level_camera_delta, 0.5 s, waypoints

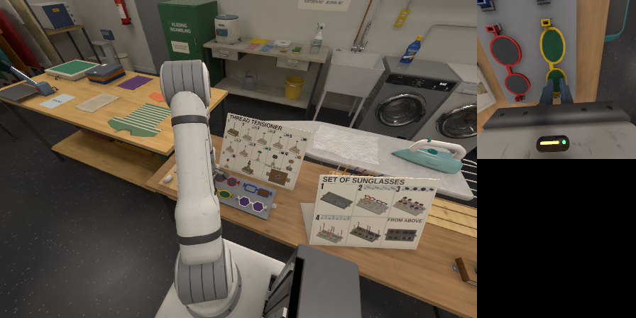R -129 747 526, 0 100 0, -40 0 -92, 12. Base. Head -69 46. Camera 1634, 0 72 69, 100 0 0

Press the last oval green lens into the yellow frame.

R500512500 B500500500
